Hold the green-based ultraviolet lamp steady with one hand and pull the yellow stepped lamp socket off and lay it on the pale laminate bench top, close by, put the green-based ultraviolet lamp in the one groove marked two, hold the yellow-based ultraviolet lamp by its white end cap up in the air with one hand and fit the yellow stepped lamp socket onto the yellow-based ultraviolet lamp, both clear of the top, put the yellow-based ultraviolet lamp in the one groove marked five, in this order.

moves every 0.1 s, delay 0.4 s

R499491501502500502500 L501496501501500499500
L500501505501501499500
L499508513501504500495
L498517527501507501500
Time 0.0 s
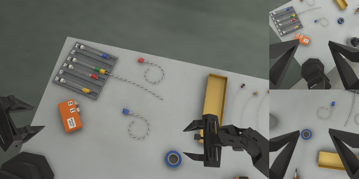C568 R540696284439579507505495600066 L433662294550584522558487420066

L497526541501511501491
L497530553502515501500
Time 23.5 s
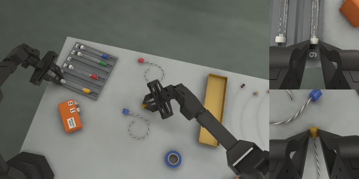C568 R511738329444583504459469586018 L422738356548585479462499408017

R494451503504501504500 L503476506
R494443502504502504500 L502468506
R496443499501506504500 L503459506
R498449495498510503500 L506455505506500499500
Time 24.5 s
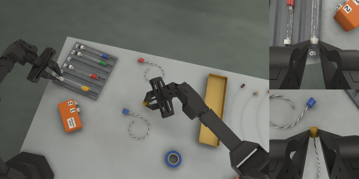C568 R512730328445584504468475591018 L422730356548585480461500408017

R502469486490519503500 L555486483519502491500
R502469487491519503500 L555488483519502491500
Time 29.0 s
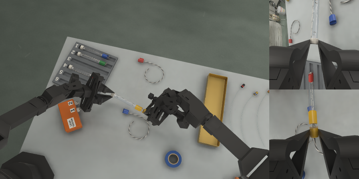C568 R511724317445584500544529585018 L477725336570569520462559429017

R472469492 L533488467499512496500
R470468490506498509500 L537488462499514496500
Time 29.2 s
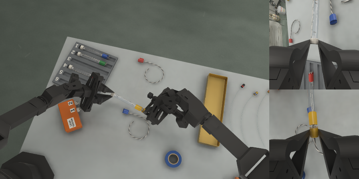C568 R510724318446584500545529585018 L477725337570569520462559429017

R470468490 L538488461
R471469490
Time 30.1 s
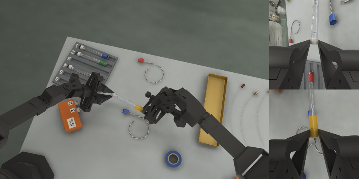C568 R509724319445584500544529585018 L477725336570568520462559429017

R501483506503501502500 L500489507503499499500
R502484506 L499489508
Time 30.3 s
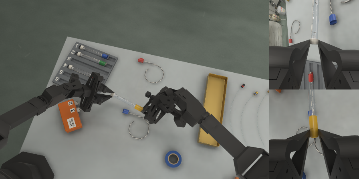C568 R508724319445584500544529585018 L477725336570569520463559428017

R501484506 L499490507
R498484503503500503500 L503490504503500498500
R494483500 L506489500503502498500
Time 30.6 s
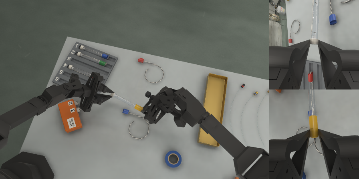C568 R508724319445584500544529585018 L477725336570569519463559428017

R493483499503499503500 L507490499
hold
hold
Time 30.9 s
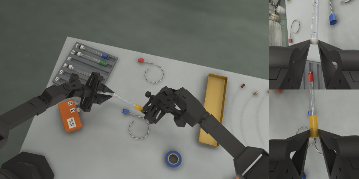C568 R508724319445584500544529585018 L477725336570569520462559428017

R493483499503499503518
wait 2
L506490500
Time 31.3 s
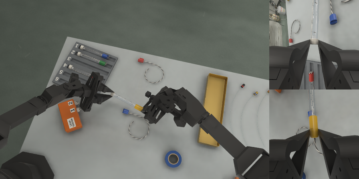C568 R508724319445584500544529585018 L477725337570569520462559429017

R494483499
hold
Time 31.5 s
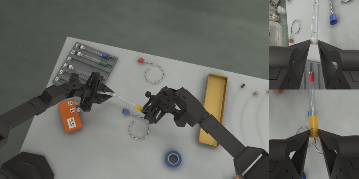C568 R508724319445583500544529585023 L477725337570568520462559429017

hold
hold
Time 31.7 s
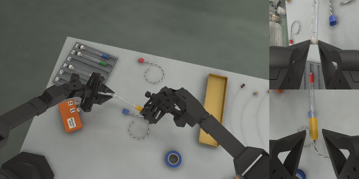C568 R508724319445583500544529585036 L478725336570568519462559429017

R500474501
R506466502503499503500 L504490502
R513455501504499503500 L499491505500500499500
R520445500506500502500 L492492510498499500500
R525440494510499500500 L478492519493498502500
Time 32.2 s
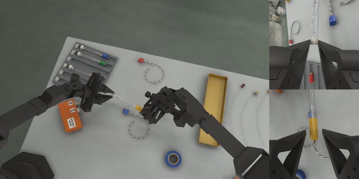C568 R508723319445583500544529585036 L478725336570568519462559429017

R527442485514498496500 L462491529489497504500
R529447475518497493500 L446491536486497507500
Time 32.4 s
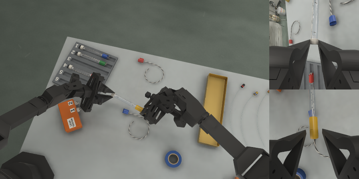C568 R509723318445584499543529585036 L478725336570568519462559429017

R529451467521496490500 L436491539484497508500
R529457462522495489500 L431491539482497509500
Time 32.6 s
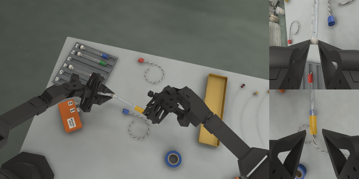C568 R512718318446584500543528586036 L477725336570569517461557428017

R530461464521495489500 L431491539481497509500
R528467472518496491500 L431492540481497509500
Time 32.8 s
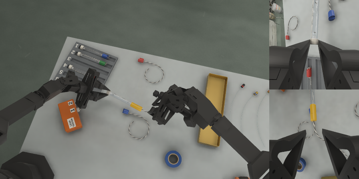C568 R517713316449586504544522587036 L471725339568572513461550423017

R523471481515497494500 L432493541482498509500
R515476489 L435495539483498509500
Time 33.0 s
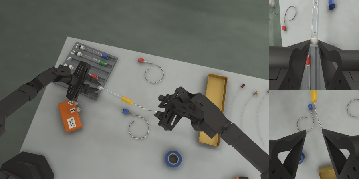C568 R522708311455588512543510590036 L461724345564577506460540417017

L442497535484498508500
L457504526489499506500
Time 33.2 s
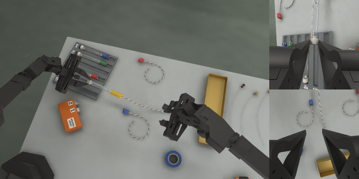C568 R526705305461590519541498591036 L451724350560580498460528413017

R499483497503500502500 L472510518494500504500
L486513510498500502500
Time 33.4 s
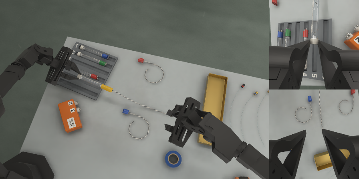C568 R530703303465590524539491592036 L441724356556582490460516410017

L495511505
L498505503501500500500
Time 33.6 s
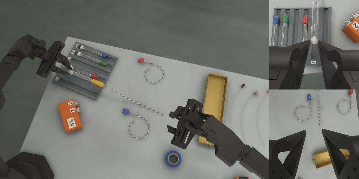C568 R531702302466590526538488592036 L431725361552583482460505408017

L499500503
hold
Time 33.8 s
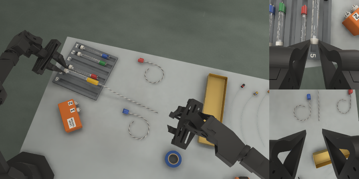C568 R531702302466591526539488591036 L427728363550584479460500408017

hold
hold
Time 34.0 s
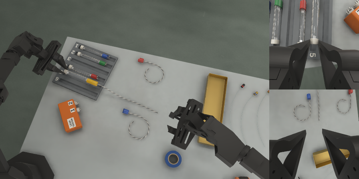C568 R531702302467591526539488591036 L427731363550584478460499408017

hold
hold
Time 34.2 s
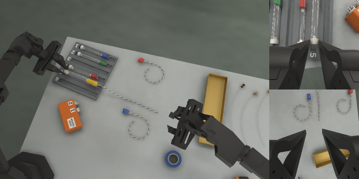C568 R531702302467591526539488591036 L427731364550584478460499408017

L498498503
L497501503502500501500
L496505504
L495508504502499502500
L495510504
